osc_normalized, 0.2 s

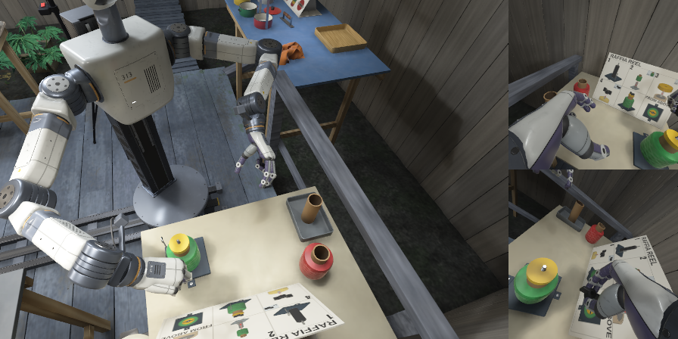R 669 -345 188, 0 -1 -100, 68 73 0, 13, tips 15 32 124, 24 59 126, 7 60 125, -10 43 57, -22 41 51. L 625 -1 229, 8 -72 -69, -99 -11 0, 76, tips 15 -1 124, 23 -92 125, 6 -92 125, -10 -40 66, -22 -39 59. Camera 925 -374 906, -37 48 -80, 76 65 4

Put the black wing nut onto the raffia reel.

[-0.098, 0.093, 0.088, 0.007, 0.000, -0.230, 1.00, 0.000, 0.000, 0.000, 0.000, 0.000, 0.000, 0.000, 0.000, 0.000, 0.000, 0.000, 0.000, 0.000, 0.000, 0.000, 0.000, 0.000, 0.000, 0.000, 0.000, 0.000, -0.59, 0.000, 0.000, 0.000, 0.000, 0.000, 0.000, 0.000, 0.000, 0.000, 0.000, 0.000, 0.000, 0.000, 0.000, 0.000]
